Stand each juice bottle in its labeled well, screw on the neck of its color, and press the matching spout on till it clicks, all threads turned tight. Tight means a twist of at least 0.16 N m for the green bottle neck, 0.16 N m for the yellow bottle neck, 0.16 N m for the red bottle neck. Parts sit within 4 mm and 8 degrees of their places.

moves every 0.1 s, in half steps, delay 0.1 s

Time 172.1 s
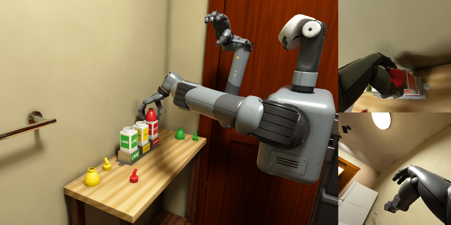C516 R542489479453532418473406479068t517504624i527589625m506589625r484589621e576586520 L478592532501600500600499497054t517488623i527418625m506418625r484418621e517543439

L498500499500510500500t500494500m500502499r500505500
L498500499500538500500t501480498i499510499m500505499
L500500500501570498500t502467493i499518497m500508498e448490437
L499502497501586498500t503464490i498521496m500510497
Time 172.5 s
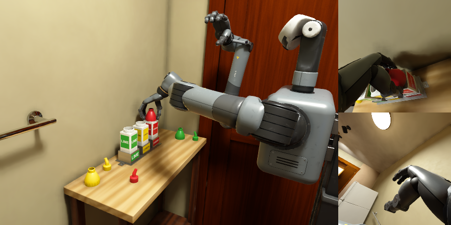C516 R543489479453532418473406479068t517504624i527589625m506589625r484589621e576586520 L478592532501600500597499476049t517485624i527419625m506420625r485423621e513543436

L498502495501588498500t503466491i498522496m500513497r500502500
L499500497501588498500t504470493i498520497m500512498r500503500
L500500500500590500500t503474494i499518497m500511498e478506456
L500502500502590501500t503479496i499514498m500509499
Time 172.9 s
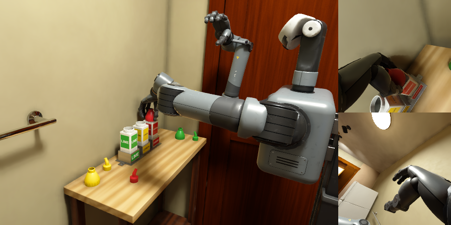C516 R542489479453532418473406479068t517504624i527589625m506589625r484589621e576586520 L478592531501600499555499417048t517484624i527419625m506420625r485426621e503543421

L498500499501588498500t502484497i499512499m500507499
L498500499501576498500t501487498i499510499m500506499
L500500500501562498500t498489498i499509499
L503500499500550500500t497486498i499512499
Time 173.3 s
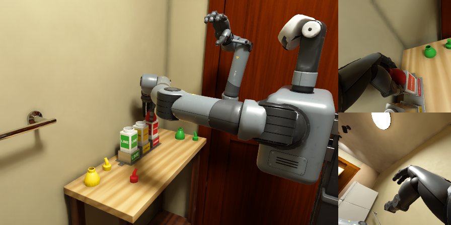C516 R542489479453532418473406479068t517504624i527589625m506589625r484589621e576586520 L478592531501600500508500400049t520485624i527419625m506420625r485427621e503546421

L503500499500538500500t496483497i499513498m500507498
L503500499500522500500t495480496i499514498
Lt494479496m500508498
hold
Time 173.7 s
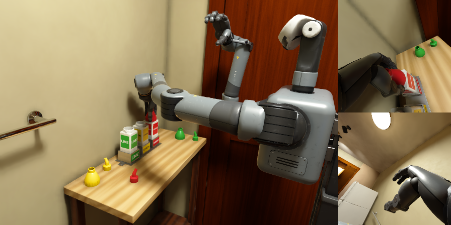C516 R543489479453532418473406479068t517504624i527589625m506589625r484589621e576586520 L478592532501600500487500401049t522485624i527420625m506420624r485427621e505548426

Lt493479496
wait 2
Lt496490499i500506500m500504500
Lt501500500i500501500m500501500
Lt500501500i500499500m500499500r500499500
Lt499501500i500499500m500498500r500498500
Lt499502500i500498500m500498500r500497500
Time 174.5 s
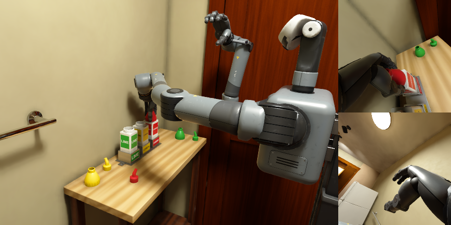C516 R542489479453532418473406479068t517504624i527589625m506589625r484589621e576586520 L478592532501600500486500401052t523487624i527418625m506419625r485427621e505548426

Lt499503500i500498500m500497500r500496500
Lt498508500i501493500m500493500r499489500
Lt497507500m500495500r499488500
Lt496504500i500497500
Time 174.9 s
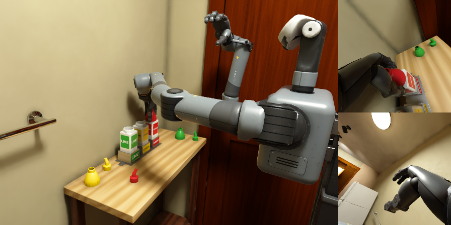C516 R542489479453532418473406479068t517504624i527589625m506589625r484589621e576586520 L478592531501600500486500401059t521491624i527415625m506415625r485421622e506548426

hold
hold
L500498500
L500484500
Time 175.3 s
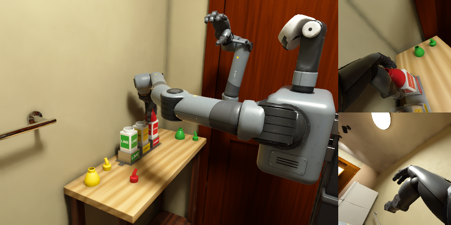C516 R542489479453532418473406479068t517504624i527589625m506589625r484589621e576586520 L478592531501600500486500401067t517495624i527412625m506412625r484412621e506548426

L501460498
L505438487500490500500e488466473
L514426466500476500500e471458436
L521428441500468500500e463456409
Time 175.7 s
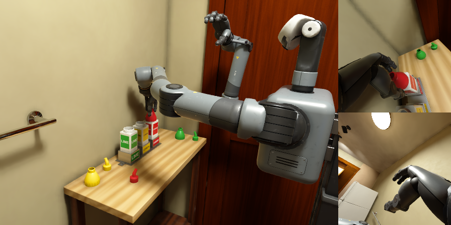C516 R542489479453532418473406479068t517504624i527589625m506589625r484589621e576586520 L479580528501600500494500400066t517495624i527412625m506412625r484412621e502542420

L528444420500464500500
L530460407500464500500
L529472404498464499500
L522480401499464497500
